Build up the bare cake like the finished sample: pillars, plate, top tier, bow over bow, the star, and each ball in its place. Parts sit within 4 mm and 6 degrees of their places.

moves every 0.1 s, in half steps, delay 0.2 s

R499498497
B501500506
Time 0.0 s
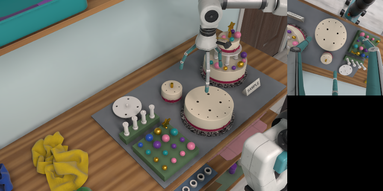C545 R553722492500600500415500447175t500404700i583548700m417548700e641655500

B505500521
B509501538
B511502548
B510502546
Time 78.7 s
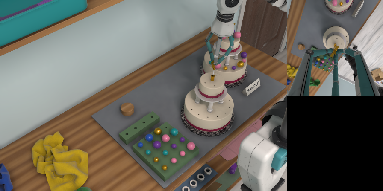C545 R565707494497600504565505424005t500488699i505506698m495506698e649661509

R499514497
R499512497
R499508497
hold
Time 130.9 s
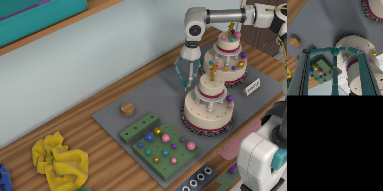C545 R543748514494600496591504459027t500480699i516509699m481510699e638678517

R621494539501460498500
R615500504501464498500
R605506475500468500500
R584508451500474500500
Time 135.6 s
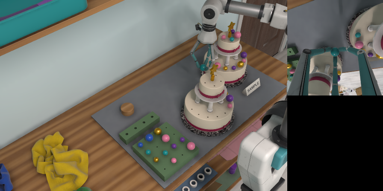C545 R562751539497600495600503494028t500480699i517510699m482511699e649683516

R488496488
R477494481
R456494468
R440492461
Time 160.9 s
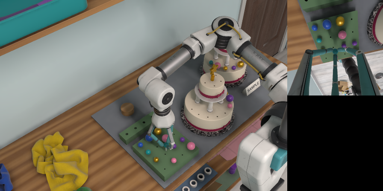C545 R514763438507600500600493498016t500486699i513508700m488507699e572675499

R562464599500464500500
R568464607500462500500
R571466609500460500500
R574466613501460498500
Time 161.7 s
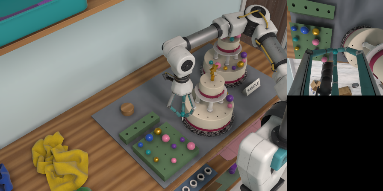C545 R534753472506600502593494537016t500486699i513508700m488507699e607675515

R544490555501488498500
R531498538
hold
hold
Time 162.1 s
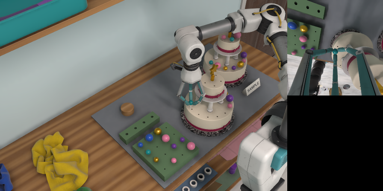C545 R542751483506600502589494545016t500486699i513508700m488507699e619676517

hold
R501498498
hold
hold
R499508497
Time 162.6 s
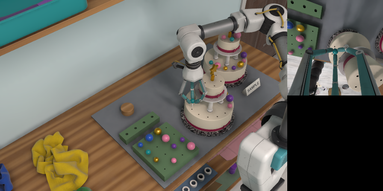C545 R544751484506600503589493545016t500486699i513508700m488507699e620676517

R498516496
R499522497
R499520497
R500516496
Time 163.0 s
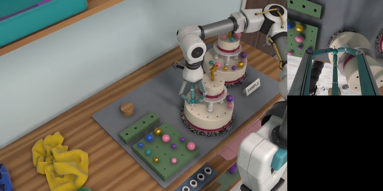C545 R544753484506600503589493545016t500486699i513508700m488507699e620677517

R500512496
R500508496
R499504497i494497498m504497499
hold
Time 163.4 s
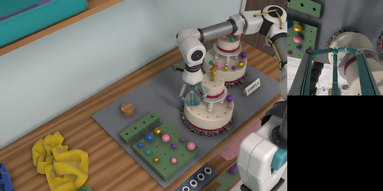C545 R544756484506600503589493545016t500486699i513508700m488507699e620679518

hold
hold
R499510497
R499524497
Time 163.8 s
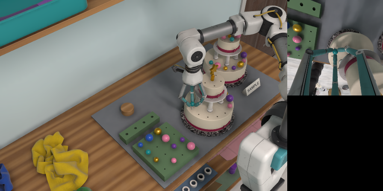C545 R543757484506600503589493545016t500486699i513508699m488507700e620679518

R500532496
R500530496t500503499i496497498m504498498
R500520496t500501500i499499500m501499500
Rt500499500i501500500m499500500
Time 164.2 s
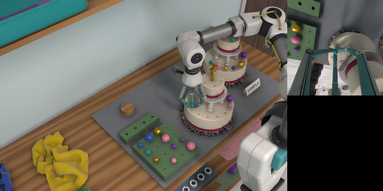C545 R544760484506600503589493545016t500486699i513508699m487507700e619681518

Rt500499500i501501500m499501500
Rt500498500i502501500m498501500
Rt500497500i502501500m498501500
Rt500497500i503502500m497502500
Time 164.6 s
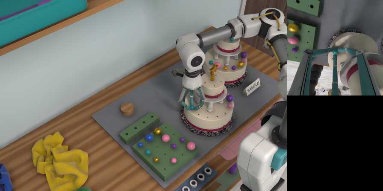C545 R544762484506600503589493545020t500484700i514509699m486508700e619682518

Ri501501500
Rt500499500i501500500
hold
hold
hold
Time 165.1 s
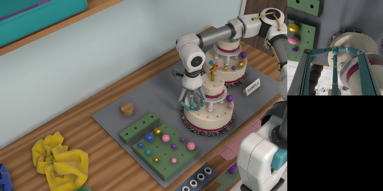C545 R544762484506600503589493545026t500481700i517510700m483510700e619682518

R499486497
R499474497
R496466495
R490466489
R477474476e480482495
R461482460
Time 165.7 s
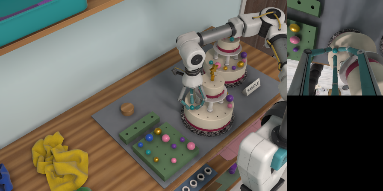C545 R543759484506600503589493545026t500481700i517510700m483510700e619680518

R447492442
R433500426t500499500
R425506407
R420512393
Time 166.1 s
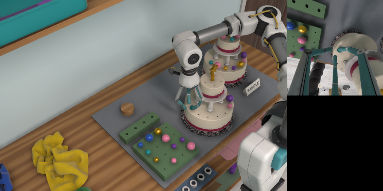C545 R537756478506600503589493545026t500481700i517510700m483510700e609677516

R419516383e379494456
R423518378i501500500m499500500
R423520378
R425522377
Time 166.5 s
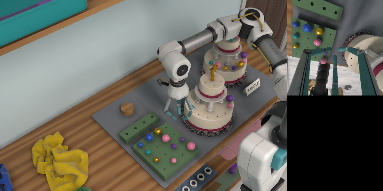C545 R525759462507600503589493545027t500480700i517510700m483510700e589676509

R426522380
R427522382
R434520394
R443518406
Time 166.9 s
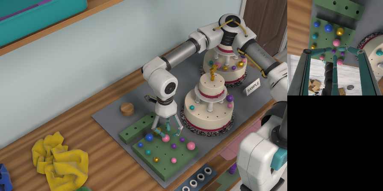C545 R512762443507600503589493545028t500480700i518510700m482510700e570678498

R457516429502500501500
R470516449
R483512471
hold
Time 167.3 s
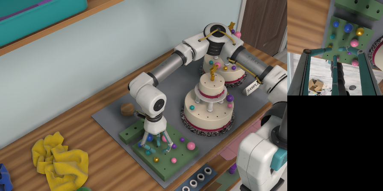C545 R503765429507600503589493545028t500480700i518510700m482510700e559680489

hold
hold
hold
R501512498
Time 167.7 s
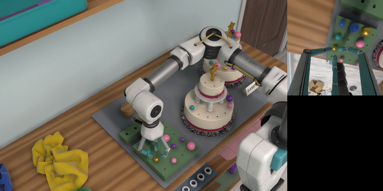C545 R502767426506600504589493545028t500480700i518510700m482510700e557680488

R501524498
R501538498
R500542496
R500540496
R499532497
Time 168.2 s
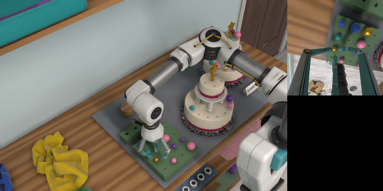C545 R502771426506600503589493545028t500480700i518510700m482510700e557683488

R499520497
hold
hold
Rt500503500i497499500m504498500
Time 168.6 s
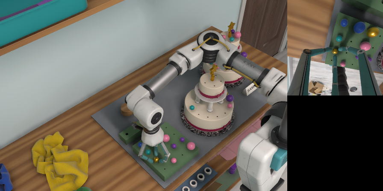C545 R502776426506600504589493545028t500480700i518510700m482510700e556685488

Rt500506500i495497500m505497500
Rm505497500
Rt500506500i496497500m505497500
Rt500502499i498499499m502499499
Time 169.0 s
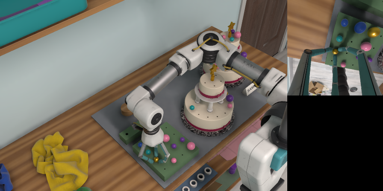C545 R502776426506600504589493545019t500484700i514508700m486508700e556685488

Rt500505498i494496497m507496497
hold
Ri494497498
hold
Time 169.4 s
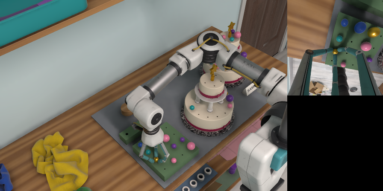C545 R502776426506600504589493545016t500486699i513508699m487507700e556685488

Rm505497498
hold
hold
R499486497
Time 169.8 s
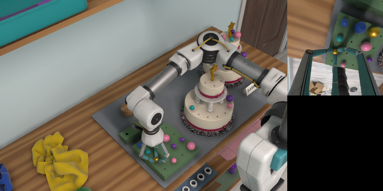C545 R502776426506600504589493545016t500486699i513508699m487507700e556685488

R499472497
R499454497e507472500
R501442498
R508442502500498500500
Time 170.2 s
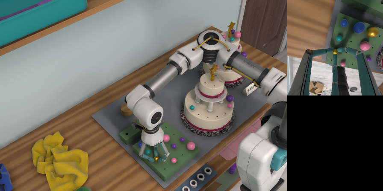C545 R502773426506600503589493545016t500486699i513508699m487507700e556683488

R517450510500494500500
R538462523500484500500
R556470539500476500500
R574472552500464500500
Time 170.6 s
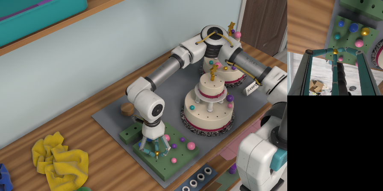C545 R504765428506600504588493548016t500486699i513508699m487507700e560678490

R586474562500456500500
R596472568500450500500
R602472572500448500500
R607470575499448497500e618492568
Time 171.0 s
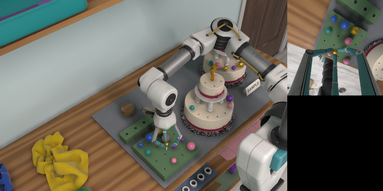C545 R517761438504600505575494566016t500486699i513508699m487507700e572677500

R608470576501448498500
R608470576501448498500
R608472576501448498500
R609472579499450497500
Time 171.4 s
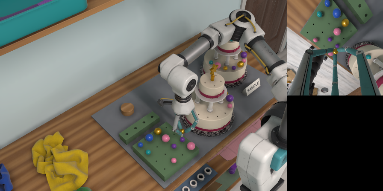C545 R534756450503600505553494584016t500486699i513508699m487507700e592676510

R607474582499452497500e657516538
R596478577501462498500
R582482569501472498500
R561490554
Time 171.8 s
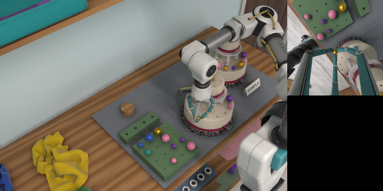C545 R551752463501600506529494595016t500486699i513508699m487507700e616678517

R543498538501492498500
R524502522
hold
hold
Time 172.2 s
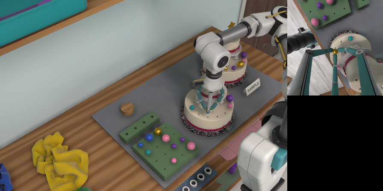C545 R559751471501600506523494597016t500486699i513508699m487507700e630680518

R499498497
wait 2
R500508496
R499516494
R499522494
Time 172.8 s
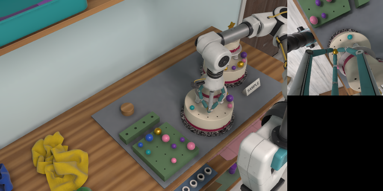C545 R560752472501600506523494597016t500486699i513508699m487507700e630681518

R499518494
R499516497
R499512497
R499508497
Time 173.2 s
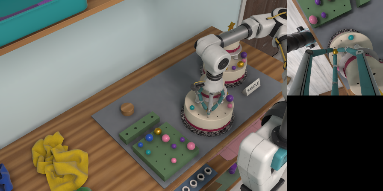C545 R560755471502600506522494597016t500486699i513508699m487507700e629682519

hold
hold
hold
R499512497
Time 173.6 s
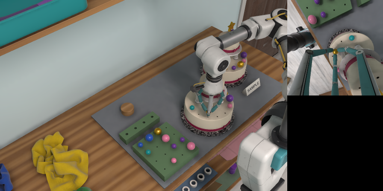C545 R559756471501600506523494597016t500486699i513508699m487507700e629683519

R499526497
R502532497
R501530498t500503499i496497499m505498499e510512504
R500518496t500501500i499499500m502499500
